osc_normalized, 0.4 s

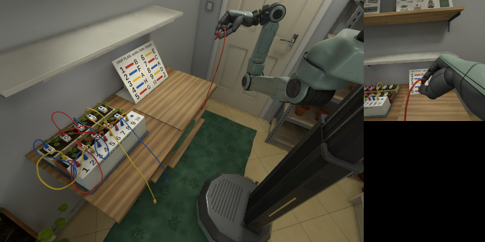R 498 -239 1304, 42 59 -70, 91 -32 27, 1, tips 19 41 149, 22 70 150, 8 54 78, -13 51 68. Base. Camera 260 674 1613, 27 -64 -72, -88 -46 9

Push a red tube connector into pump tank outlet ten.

[0.000, 0.000, 0.000, 0.000, 0.000, 0.000, 1.00, 0.000, 0.000, 0.000, 0.000, 0.000, 0.000, 0.000, 0.000, 0.000, 0.000, 0.000, 0.000, -0.125, 0.000, 0.000]
